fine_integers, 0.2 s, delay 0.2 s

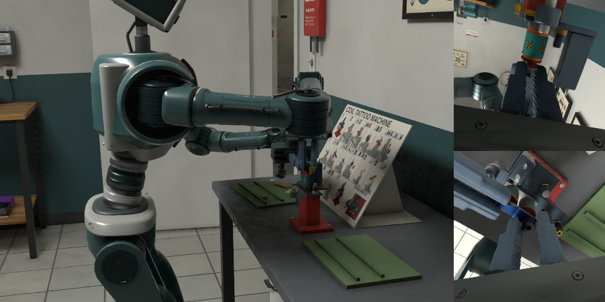R 435 -67 1019, 0 -1 -100, 77 -63 0, 18. L 433 -23 1006, 1 -99 -17, 100 1 0, 9. Base. Camera -25 -1442 1379, 17 96 -22, 98 -18 -3
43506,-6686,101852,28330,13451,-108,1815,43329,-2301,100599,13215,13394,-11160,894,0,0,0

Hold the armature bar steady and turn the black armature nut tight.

43409,-6660,101843,29077,11750,-113,94,43320,-2288,100600,13208,13389,-11172,619,-4,3,0
